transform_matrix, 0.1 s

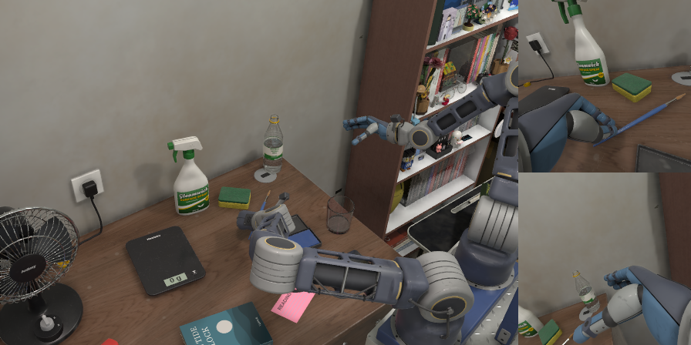R 707 -224 237, 58 74 -34, 79 -62 0, 81, tips 13 -11 103, 17 87 105, 3 86 106, -11 89 103. L 786 110 37, 25 -51 -82, -89 -45 0, 0, tips 11 -33 105, 15 -42 105, 5 -37 61, -8 -34 54. Camera -73 1008 1263, 52 -56 -64, -72 -69 2
right matrix: 0.209 0.787 0.581 0.707 0.266 -0.617 0.740 -0.224 0.941 0.000 -0.339 0.237; gripper: 0.081; thumb: 0.013 -0.011 0.103; index: 0.017 0.087 0.105; middle: 0.003 0.086 0.106; ring: -0.011 0.089 0.103
left matrix: 0.368 -0.894 0.254 0.786 -0.733 -0.447 -0.512 0.110 0.571 0.002 -0.821 0.037; gripper: 0.000; thumb: 0.011 -0.033 0.105; index: 0.015 -0.042 0.105; middle: 0.005 -0.037 0.061; ring: -0.008 -0.034 0.054

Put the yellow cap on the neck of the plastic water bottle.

right gripper: 0.064; index: 0.013 0.089 0.104; middle: 0.005 0.040 0.078; ring: -0.009 0.041 0.080
left thumb: 0.012 -0.037 0.104; index: 0.015 -0.043 0.105
